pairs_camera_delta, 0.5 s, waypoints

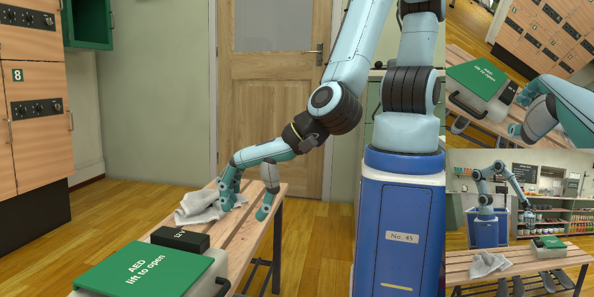R 43 120 722, -17 95 26, -92 -24 31, 50, tips 18 21 148, 25 90 149, 5 90 149, -15 90 145, -33 93 130. Camera 435, 0 -98 -21

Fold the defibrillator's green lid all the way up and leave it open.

position x=-57 y=+68 z=-91 rotation rx=+5.4 ry=-17.1 rz=+13.5 grip=-1 ring ring_x=+0 ring_y=+0 ring_z=+0 little little_x=+0 little_y=+0 little_z=+0
